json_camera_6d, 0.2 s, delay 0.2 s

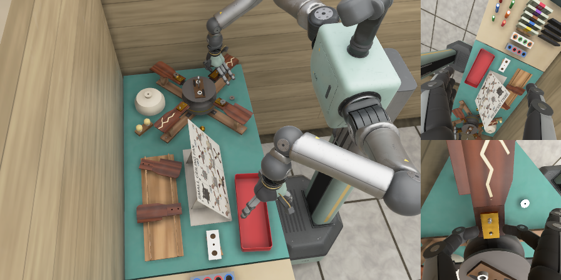R 25 -347 1960, 2 56 83, 79 50 -35, 38, tips 0 -29 129, 23 101 130, 0 27 130, -23 101 130. L 169 196 1151, 1 56 83, -89 39 -25, 126, tips 0 76 145, 23 -74 147, 0 -74 147, -23 -74 147. Base. Camera 1565, 0 -56 -83
{"right": {"position": [0.025, -0.347, 1.960], "rotation": [0.610, -0.665, 0.430, 0.792, 0.498, -0.353], "gripper": 0.038, "thumb": [0.000, -0.029, 0.129], "index": [0.023, 0.101, 0.130], "middle": [0.000, 0.027, 0.130], "ring": [-0.023, 0.101, 0.130]}, "left": {"position": [0.169, 0.196, 1.151], "rotation": [0.464, 0.733, -0.496, -0.886, 0.389, -0.254], "gripper": 0.126, "thumb": [0.000, 0.076, 0.145], "index": [0.023, -0.074, 0.147], "middle": [0.000, -0.074, 0.147], "ring": [-0.023, -0.074, 0.147]}, "base": [0.000, 0.000, 0.000]}

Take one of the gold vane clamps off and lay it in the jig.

{"right": {"position": [0.025, -0.346, 1.963], "rotation": [0.610, -0.665, 0.431, 0.792, 0.498, -0.352], "gripper": 0.038, "thumb": [0.000, -0.029, 0.129], "index": [0.023, 0.103, 0.129], "middle": [0.000, 0.027, 0.131], "ring": [-0.023, 0.103, 0.129]}, "left": {"position": [0.170, 0.196, 1.150], "rotation": [0.464, 0.734, -0.496, -0.886, 0.389, -0.255], "gripper": 0.126, "thumb": [0.000, 0.076, 0.145], "index": [0.023, -0.074, 0.147], "middle": [0.000, -0.074, 0.147], "ring": [-0.023, -0.074, 0.147]}, "base": [0.000, 0.000, 0.000]}
